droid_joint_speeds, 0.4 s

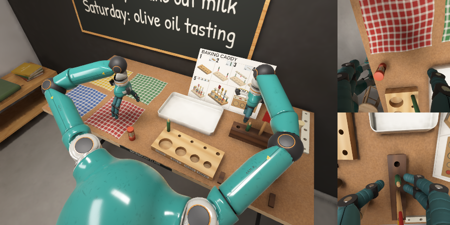R joints 143 61 -93 64 111 -100 29, 628 -234 160, 0 0 -100, 100 6 0, 36, tips 0 -27 145, 12 26 146, -12 26 147. L joints 129 99 -64 122 -61 105 48, 398 291 155, -1 0 -100, 99 -17 -1, 126, tips 0 75 145, 12 -74 147, -12 -74 147. Torso joints 298. Base. Camera -102 -241 828, 61 35 -71, 50 -86 0

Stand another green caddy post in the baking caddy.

[-0.08, 0.05, -0.06, -0.05, -0.02, 0.09, -0.15, 0.72, 0.000, 0.000, 0.000, 0.000, 0.000, 0.000, 0.000, 0.000, 0.000, 0.00, 0.00, 0.00, 0.00, 0.00, 0.00, 0.00, 0.00, 0.000, 0.000, 0.000, 0.000, 0.000, 0.000, 0.000, 0.000, 0.000, -0.001, 0.000, 0.000, 0.000]
